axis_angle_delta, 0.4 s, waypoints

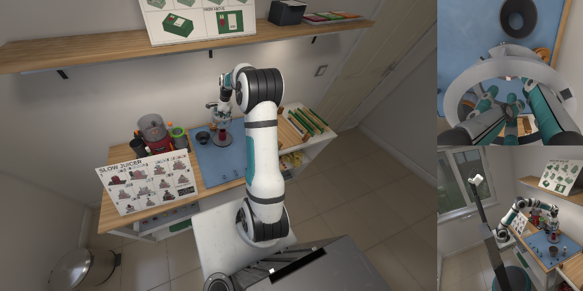R 672 -101 231, 8 7 -99, 62 -79 -1, 39, tips 0 26 130, 29 -10 156, 18 26 157, -12 22 155, -28 -9 156. Base. Head -20 52. Camera 14 160 857, 58 -21 -79, -34 -94 0

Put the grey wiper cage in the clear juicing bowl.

position: 0.0 0.1 0.0; rotation: -0.93 -0.37 0.00 0.1; gripper: 4.3; thumb: 0.0 0.0 0.0; index: 0.6 -0.3 0.1; middle: 0.2 0.6 0.1; ring: 0.0 0.0 0.0; little: -0.7 -0.2 0.1
base: 0.1 11.6 0.0
